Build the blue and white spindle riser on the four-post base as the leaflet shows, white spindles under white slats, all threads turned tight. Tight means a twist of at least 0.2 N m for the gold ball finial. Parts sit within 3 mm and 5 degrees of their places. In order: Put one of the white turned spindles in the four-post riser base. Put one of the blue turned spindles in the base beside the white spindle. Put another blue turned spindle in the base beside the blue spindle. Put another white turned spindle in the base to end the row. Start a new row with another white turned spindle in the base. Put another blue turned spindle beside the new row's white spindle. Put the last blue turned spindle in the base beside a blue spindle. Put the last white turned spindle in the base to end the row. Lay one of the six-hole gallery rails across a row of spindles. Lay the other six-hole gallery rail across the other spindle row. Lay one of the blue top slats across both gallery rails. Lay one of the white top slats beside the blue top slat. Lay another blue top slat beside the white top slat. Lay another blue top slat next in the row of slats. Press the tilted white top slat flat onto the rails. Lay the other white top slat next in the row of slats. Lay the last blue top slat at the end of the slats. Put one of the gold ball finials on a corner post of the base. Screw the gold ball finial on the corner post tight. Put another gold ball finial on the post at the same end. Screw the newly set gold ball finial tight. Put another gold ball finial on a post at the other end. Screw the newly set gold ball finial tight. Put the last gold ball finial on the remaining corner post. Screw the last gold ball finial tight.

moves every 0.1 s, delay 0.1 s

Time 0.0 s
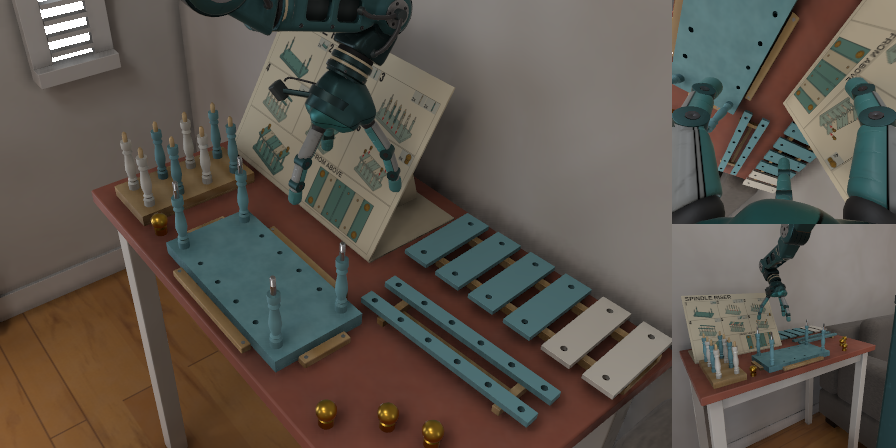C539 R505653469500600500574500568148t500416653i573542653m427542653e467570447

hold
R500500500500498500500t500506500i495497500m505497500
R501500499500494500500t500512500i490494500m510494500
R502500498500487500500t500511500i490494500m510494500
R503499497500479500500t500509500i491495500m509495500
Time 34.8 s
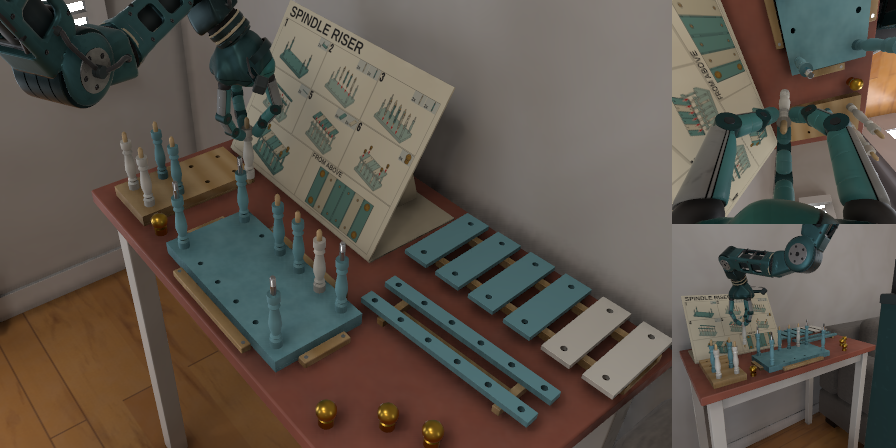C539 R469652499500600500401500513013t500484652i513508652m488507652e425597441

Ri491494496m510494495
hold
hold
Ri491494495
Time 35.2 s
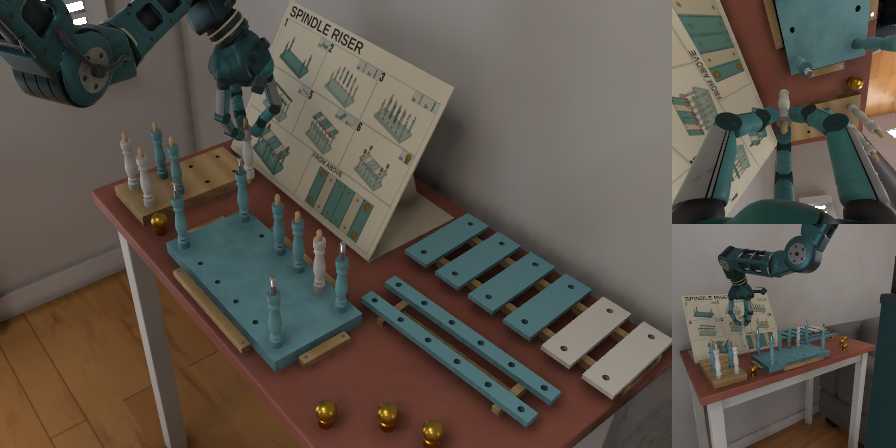C539 R468652500500600500401500513013t500484652i513508652m488507652e424597441

hold
hold
R504500497500501500500
R509500494500503500500
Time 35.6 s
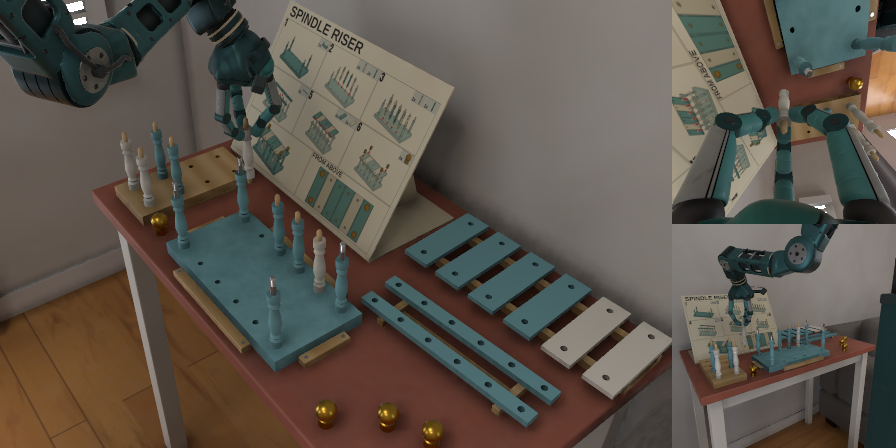C539 R468652500500600500401500513013t500484652i513508652m488507652e424597441

R517501489500505500500
R523501483500507500500
R522501476500510500500
R516502470500512500500
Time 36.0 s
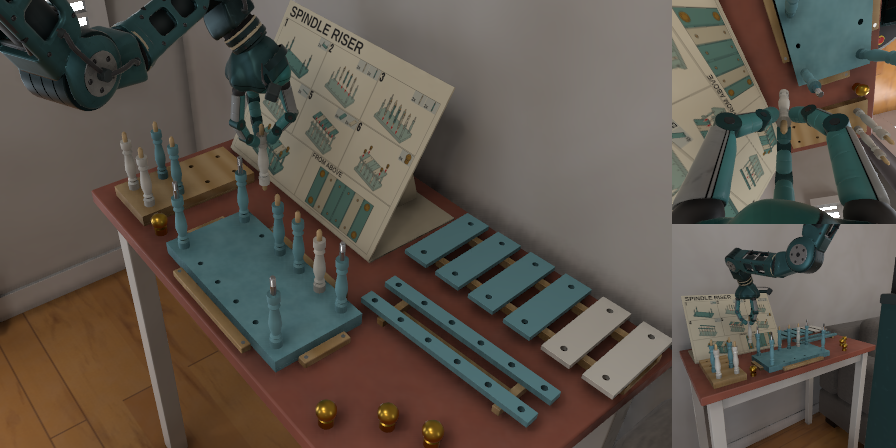C539 R476653494500600500402500521013t500484652i513508652m488507652e427597440

R505504466500512500500i491493495
R496506466500511500500
R490508471499509500500
R489509477499506500500i491493495m509493495
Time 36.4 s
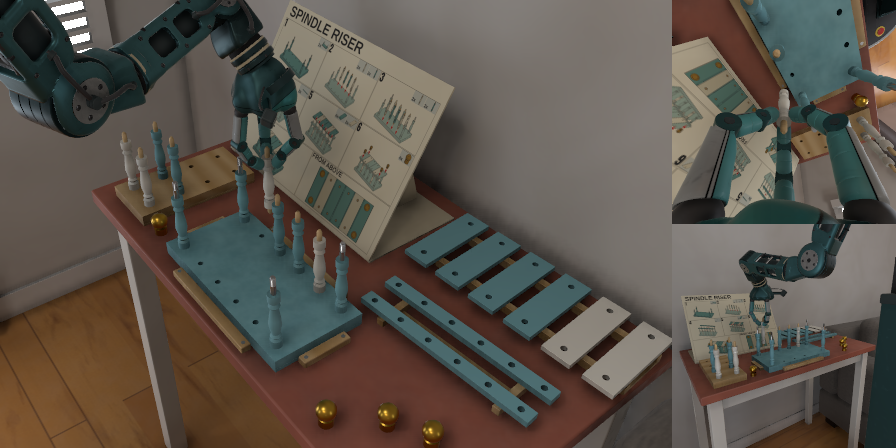C539 R476655479500600500408500539013t500484652i513508652m488507652e425601430

R492509487500503500500i491493495m509493495
R496509494500502500500i491493495m509493495
Ri491493495m509493495
Ri491493495m509493495
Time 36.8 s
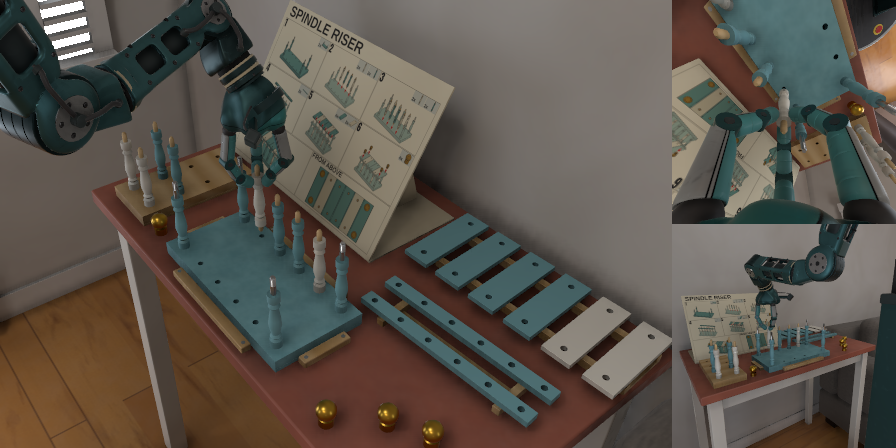C539 R474659475500600500409500542013t500484652i513508652m488507652e423603426

R500500500i491493495m509493495
Ri491493495m509493495
Ri491493495m509493495
R500501500i491493495m509493495
R501503501499500500500i491493495m509493495
R501504501i491493495m509493495
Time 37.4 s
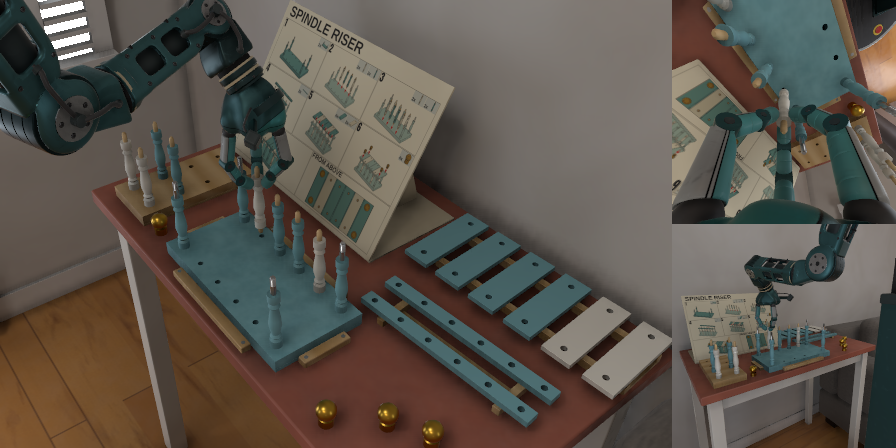C539 R474659475500600500409500542013t500484652i513508652m488507652e423603427

R500504501i491493495m509493495
R500504500i491493495m509493495
R500504500i491493495m509493495
R500506499i491493495m509493495
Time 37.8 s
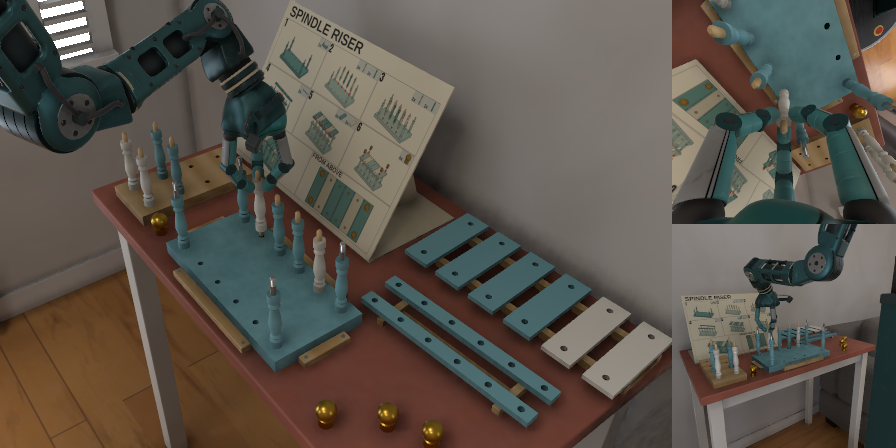C539 R474661475500600499409501542013t500484652i513508652m488507652e423603427

R500508500i491493495m509493495
R500508500i491493495m509493495
R500506500i491493495m509493495
R500503500i491493495m509493495
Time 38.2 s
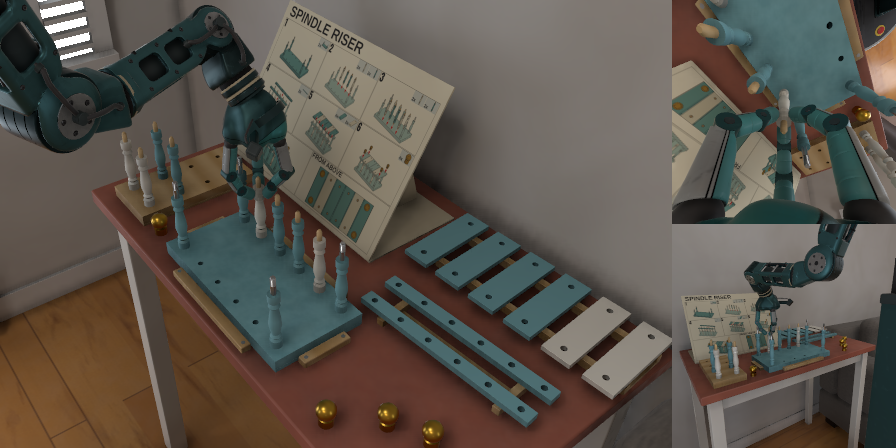C539 R474664475500600499409500542013t500484652i513508652m488507652e423603427

Ri491493495m509493495
Ri491493495m509493495
Ri491493495m509493495
Rt500506497i493494496m507495496
Rt500502499i498498499m502498499
Rt500499500i501500500m499500500
Rt500499500i501501500m499501500
R500500500t500498500i502501500m498501500
R500496500t500498500i502501500m498501500
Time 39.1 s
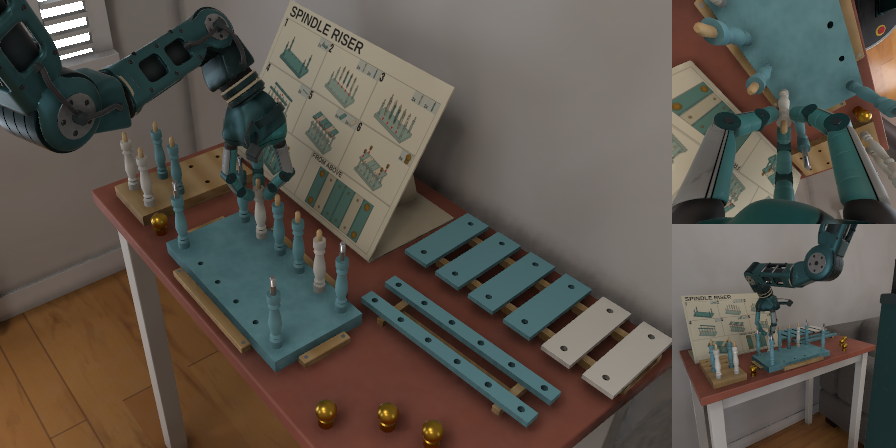C539 R474664475500600499409501542016t500483652i515508652m487508653e423603427

R500489500t500494500i505503500m494504500
R500479500t500491500i508505500m491505500
R499471501500499500500m492505500
R495468502500495500500t500496501
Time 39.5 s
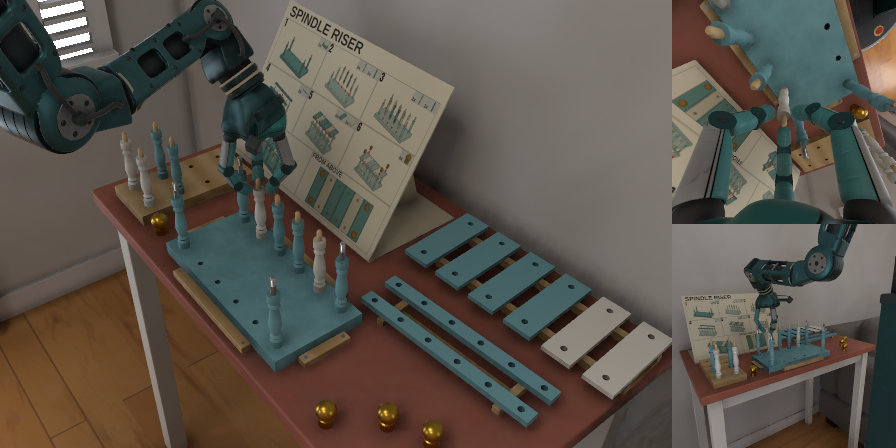C539 R474658475500600499409501542031t500475652i520512652m480511652e423603427

R489469505500491500500
R480478509500484500500
R472487512500477500500
R465497515500470500500
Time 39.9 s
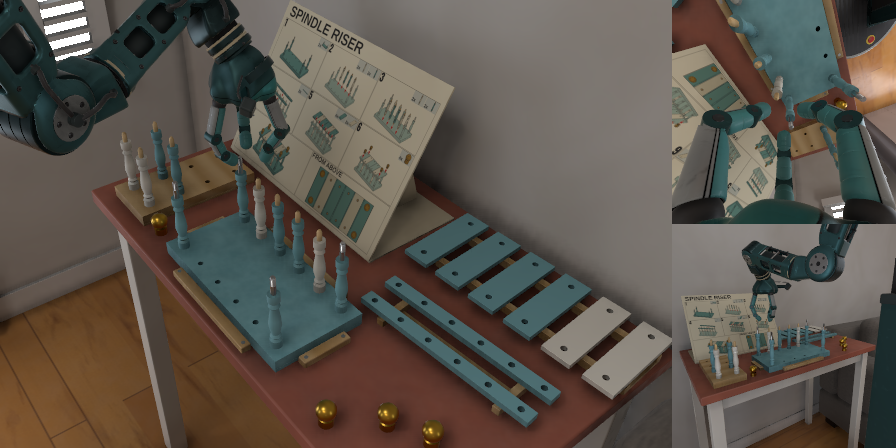C539 R470647477501600500404501529037t500473653i523514652m477513653e421603426

R460503517500467501500
R458506517500465501500
R458506518500465500500
R458506518500465501500t500499500
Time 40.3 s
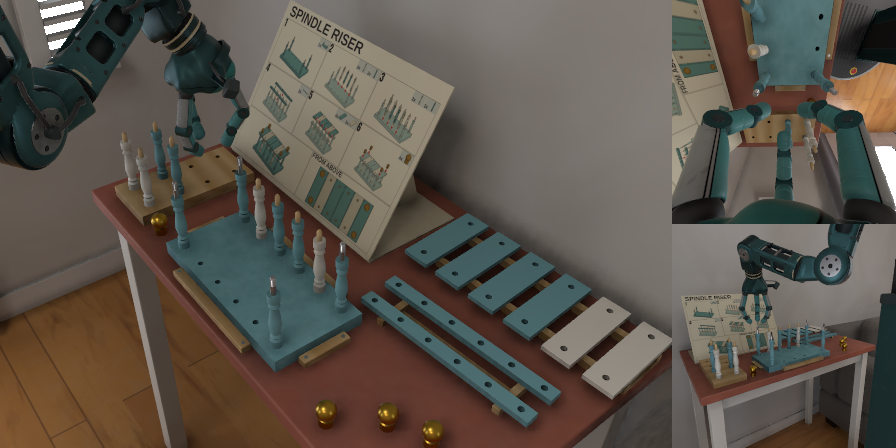C539 R451648485501600499403501475037t500473653i523514652m477514653e413606419

R459506518501465501500
R461508517501467501500
R464510516501469501500
R471512512500475501500
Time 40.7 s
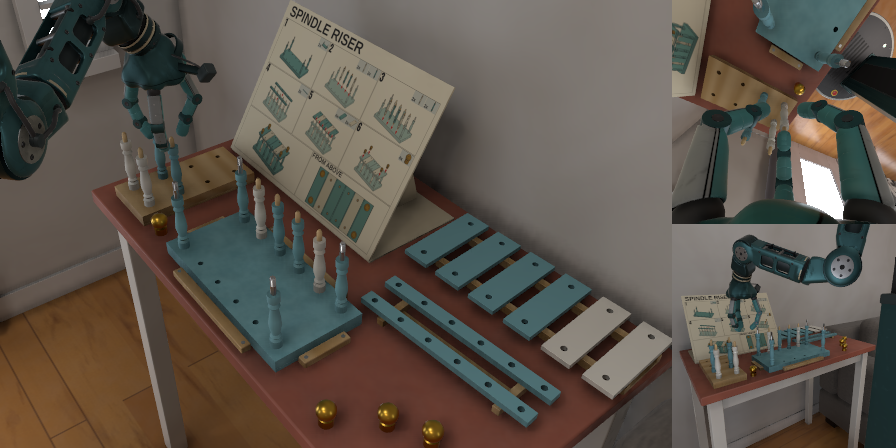C539 R435650492501600500423501436038t500472653i524514652m477514653e410606417

R478513509500482501500
R487511506501489501500
R494509502501495501500
R499505500
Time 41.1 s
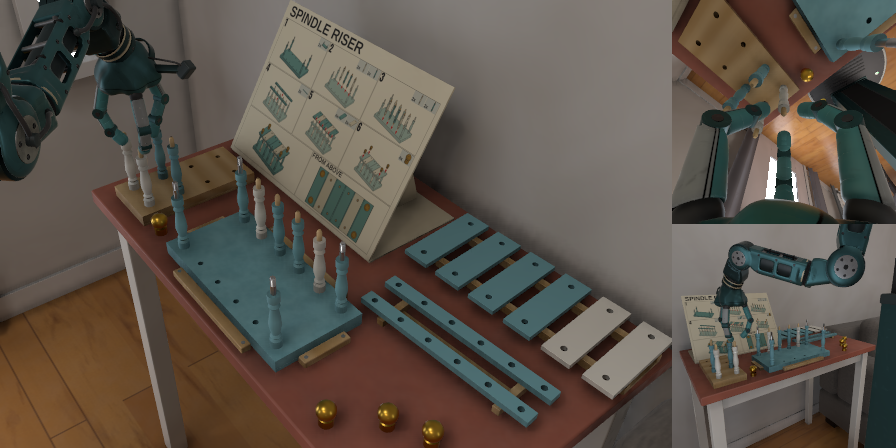C539 R425655496501600500446500416038t500472653i524514652m477514653e409607416

hold
hold
R500503500t500504500i498499500m503498500
R500508500t500506500i496498500m505497500
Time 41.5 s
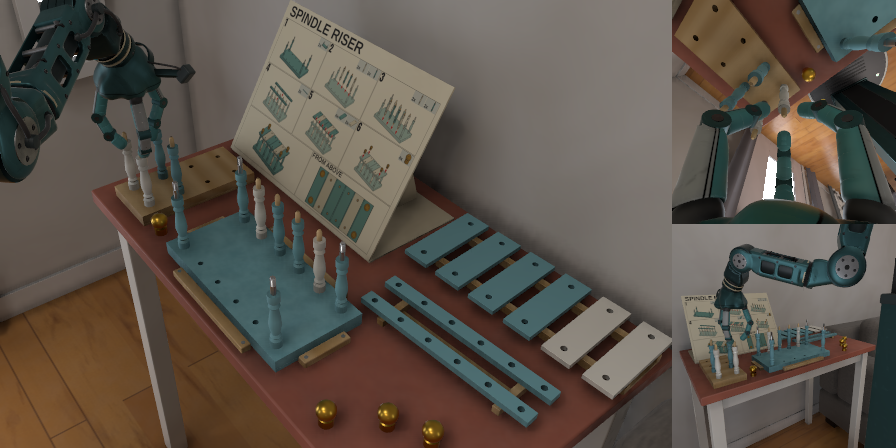C539 R425656496500600500446500416038t500472653i523514652m477514653e409607416

R500514500t500506500
R500517500t500506500i496498500m505497500
R500514500t500506500i496498500m505497500
R500510500t500506500i496498500m505497500
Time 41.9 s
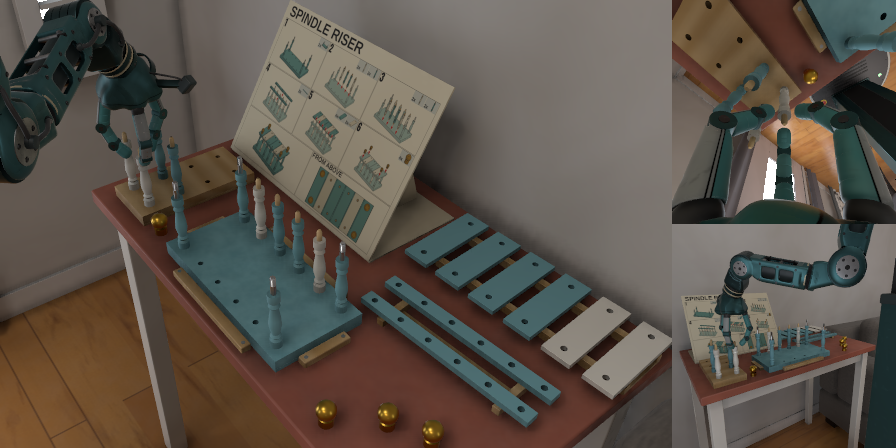C539 R425662496500600500446500416025t500480653i519511652m482510653e409607415

Rt500506500i496498500m505497500
R500501500500499500500t500506500i496498500m505497500
Rt500506500i496498500m505497500
R501500500500500500500t500502499i498499499m503498499
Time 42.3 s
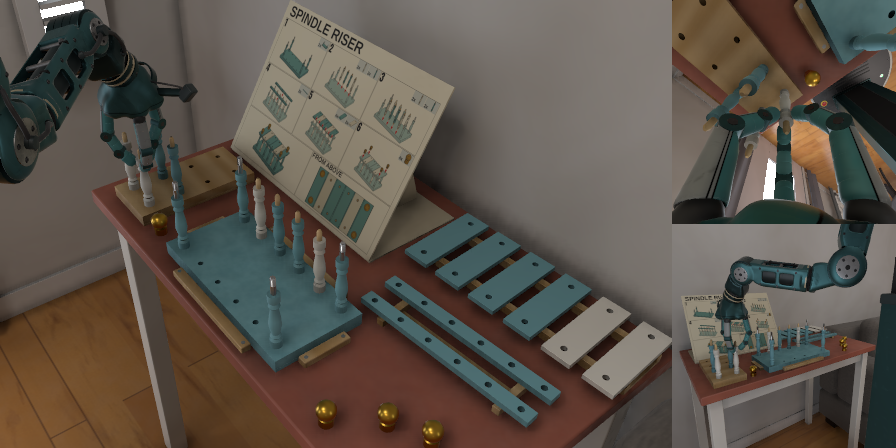C539 R425664496500600500447500415015t500486653i516509653m487508653e409607415

Rt500505496i493496496m507496495
R500500500t500508495i489494494m511494493
R500495500t500509495i488493494m512494493
R500489500m511494494
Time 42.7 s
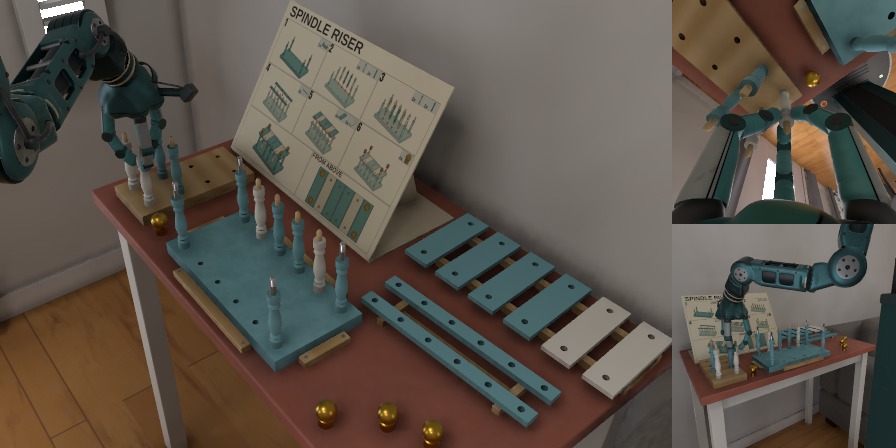C539 R425664496500600500447500416013t500487652i515509652m488507652e409607415

R502481498500501500500
R505476496500503500500
R512475491500507500500
R519478485500510500500
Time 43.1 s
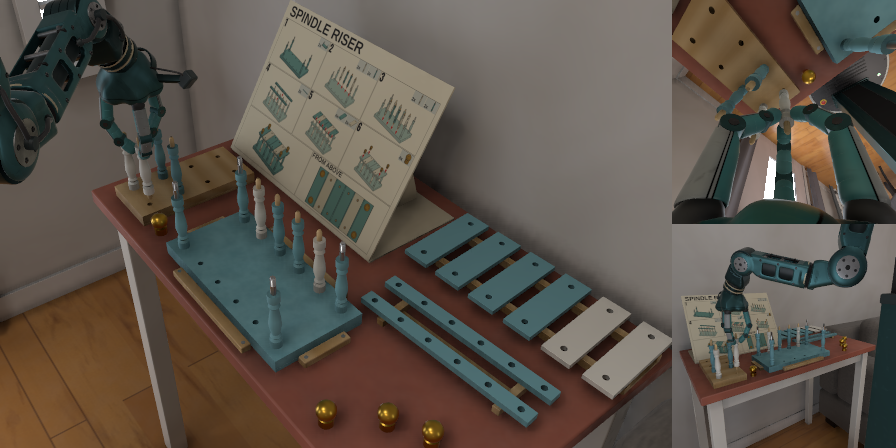C539 R427656495500600501444500417013t500488652i515509652m488507652e409607415

R528487478499515500500
R535495473499519500500
R539499470500521500500
R541501468500521500500
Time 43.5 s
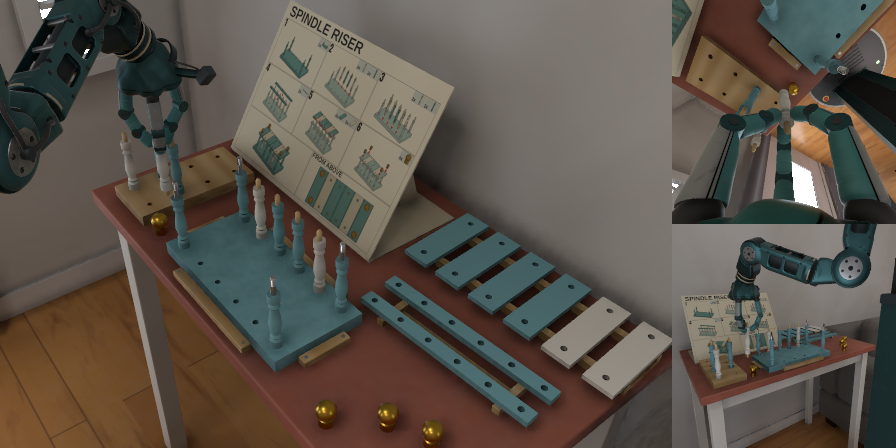C539 R439651485500600500426500433013t500488652i515509652m488507652e410607410

R540503467499521500500
R538503466499522499500
R533502464499522499500
R529502461500522499500
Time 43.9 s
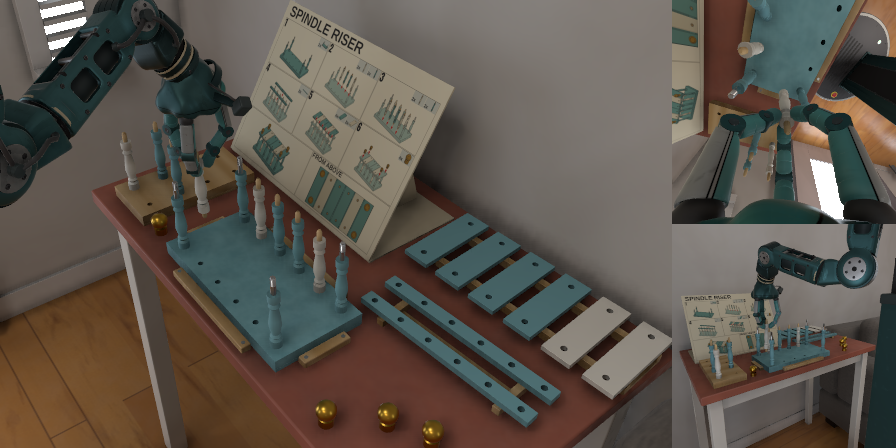C539 R456652470499600500408500460013t500488652i515509652m488507652e410607406

R525502457500521499500
R521502454499521499500
R518502452499522500500
R517503452499522500500
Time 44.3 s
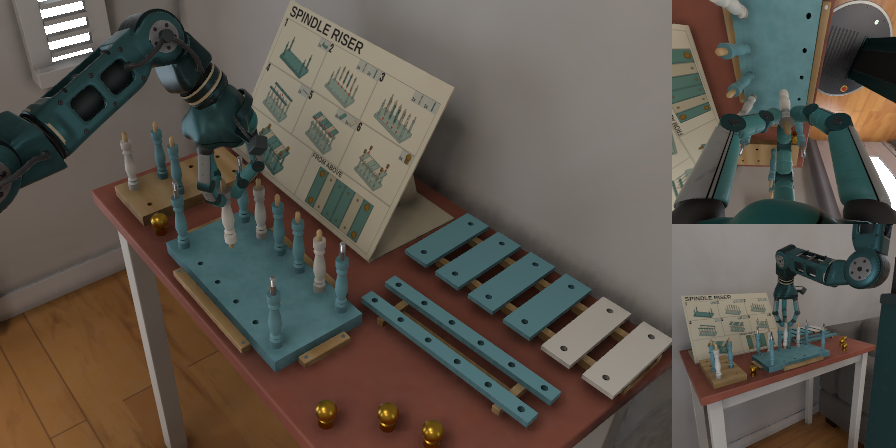C539 R467652452500600501400500492013t500488652i515509652m488507652e406607401

R516505454499521499500
R516506458499519499500
R513508466499515499500
R509510475499511500500
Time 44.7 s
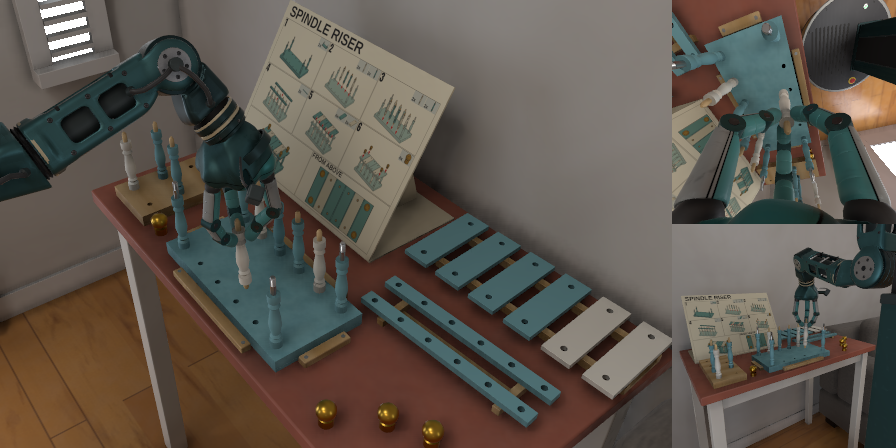C539 R474655432500600501402500522013t500488652i515509652m488507652e402607399

R505510485499507500500t500507497i488493494m511495494
R503508494m511495494
R501505498m511495494
Rm511495494
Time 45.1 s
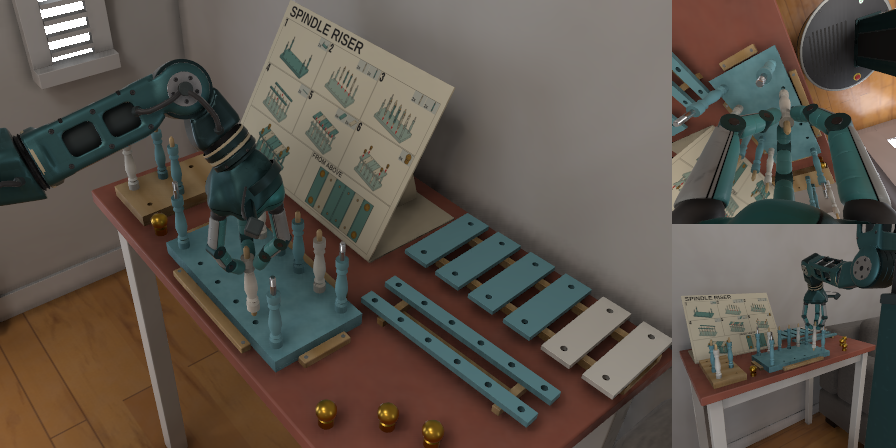C539 R476658427500600500405500530013t500487652i515509652m488507652e402607399

Rm511495494
Rm511495494
Rm511495494
R501501501m511495494
R502503502499500501500m511495494
R502503502498500501500m511495494
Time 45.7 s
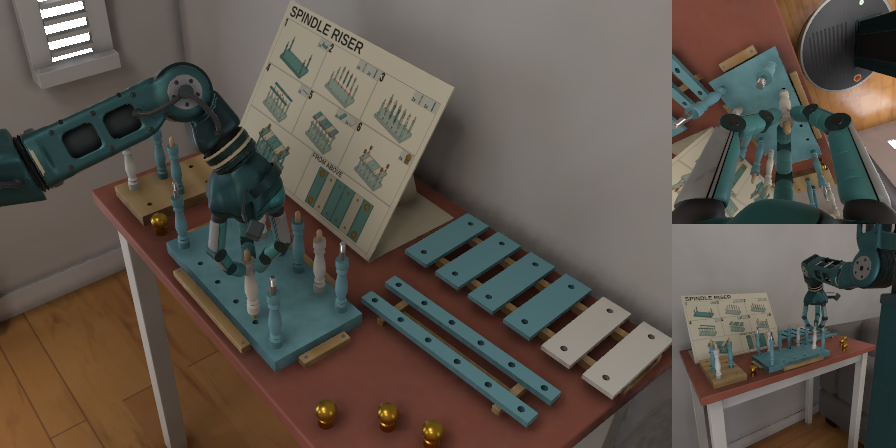C539 R476659427500600500404500530013t500487652i515509652m488507652e403607400

R502503501498500501500m511495494
R501502501499500501500m511496494
Rm511496494
R500500500m511496494
